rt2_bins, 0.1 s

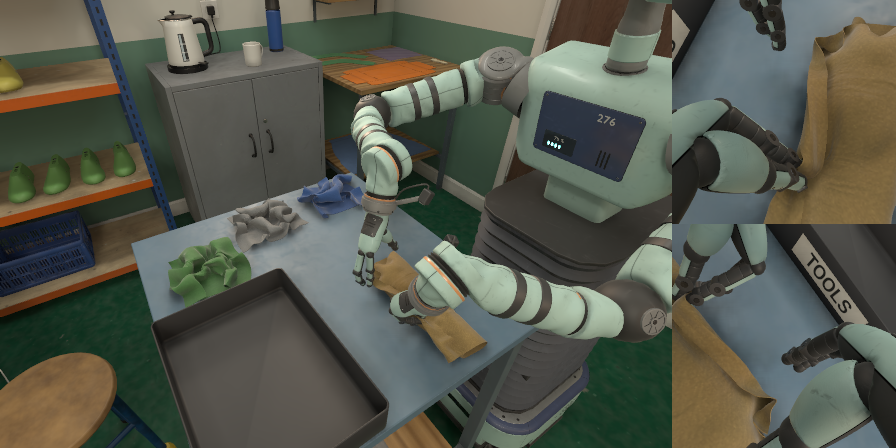R 522 -88 61, -31 3 -95, 91 29 -29, 81, tips 13 -11 103, 18 86 105, 4 90 105. L 521 30 28, -56 0 -83, -65 62 44, 0, tips 13 -37 105, 19 -44 106, 3 -41 106. Base. Camera 881 332 576, -42 -68 -60, -85 53 -1

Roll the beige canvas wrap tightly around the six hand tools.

0 124 125 128 125 120 119 0 128 128 128 128 128 128 128 128 128 128 128 128 128 128 128 255 128 128 128 128 128 128 128 128 128 128 128 128
